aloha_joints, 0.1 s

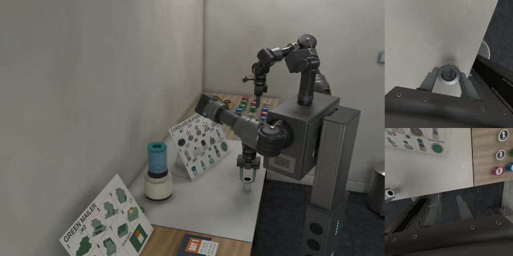R joints 139 42 -125 121 -73 30 -43, 442 -311 324, 0 0 -100, 44 -90 0, 36. L joints 97 -9 -118 132 -63 -13 -20, 279 37 67, 0 0 -100, -92 -40 0, 51. Torso joints 744. Base. Camera -527 1480 1092, 57 -71 -42, -78 -63 0
[1.691, -0.163, -2.054, 2.304, -1.106, -0.235, -0.347, 0.46, 2.426, 0.728, -2.177, 2.112, -1.269, 0.523, -0.756, 0.33, 0.744, 0.000, 0.000, 0.000]

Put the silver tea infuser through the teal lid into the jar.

[1.793, -0.089, -1.996, 2.362, -1.096, -0.147, -0.361, 0.44, 2.424, 0.727, -2.176, 2.114, -1.267, 0.521, -0.753, 0.33, 0.745, 0.000, 0.000, 0.000]
